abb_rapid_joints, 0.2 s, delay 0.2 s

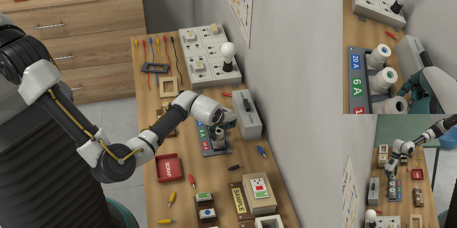R joints -2 45 96 48 -56 -7, 441 -448 68, -1 0 -100, 99 17 -1, 27, tips 16 18 124, 15 76 126, 6 44 73, -10 40 64, -22 40 57. Torso joints 423. Base. Camera -320 -1013 1093, 50 51 -70, 66 -74 -7
MoveAbsJ [-1.6,44.8,95.8,48.5,-55.8,-6.6], vmax, fine, tool0;
g_MoveTo 26.8;
Set_thumb [15.7,18.2,123.9];
Set_index [15.4,76.2,125.7];
Set_middle [5.9,43.8,73.0];
Set_ring [-10.0,40.1,64.1];
Set_little [-21.9,39.8,56.5];
Set_torso [422.6];
Set_base [0.0,0.0,0.0];

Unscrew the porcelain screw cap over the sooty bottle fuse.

MoveAbsJ [0.5,30.1,97.7,6.5,-68.0,41.4], vmax, fine, tool0;
g_MoveTo 26.9;
Set_thumb [15.8,18.0,123.9];
Set_index [15.7,76.3,125.2];
Set_middle [5.8,43.7,74.3];
Set_ring [-10.0,40.2,65.9];
Set_little [-21.9,39.7,58.9];
Set_base [-0.1,0.1,0.0];
